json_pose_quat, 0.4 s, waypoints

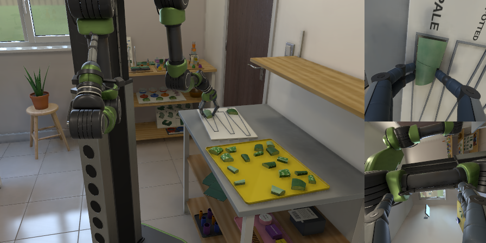R 116 -263 1323, -57 81 14, -12 9 -99, 126, tips 0 -75 146, 12 74 147, -12 74 147. L 59 670 831, 0 0 -100, 75 66 0, 38, tips 0 28 145, 12 -27 146, -12 -27 146. Base. Camera 784 -940 1530, -45 80 -39, 87 49 0
{"right": {"position": [0.116, -0.263, 1.323], "rotation": [0.716, -0.627, -0.186, 0.244], "gripper": 0.126, "thumb": [0.000, -0.075, 0.146], "index": [0.012, 0.074, 0.147], "middle": [-0.012, 0.074, 0.147]}, "left": {"position": [0.059, 0.670, 0.831], "rotation": [0.001, 0.411, 0.912, -0.002], "gripper": 0.038, "thumb": [0.000, 0.028, 0.145], "index": [0.012, -0.027, 0.146], "middle": [-0.012, -0.027, 0.146]}, "base": [0.000, 0.000, 0.000]}

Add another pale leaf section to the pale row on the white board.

{"right": {"position": [0.116, -0.263, 1.324]}, "left": {"position": [0.081, 0.649, 0.867], "rotation": [0.000, 0.459, 0.888, -0.003], "gripper": 0.047, "thumb": [0.000, 0.031, 0.146], "index": [0.012, -0.030, 0.147], "middle": [-0.012, -0.030, 0.146]}}
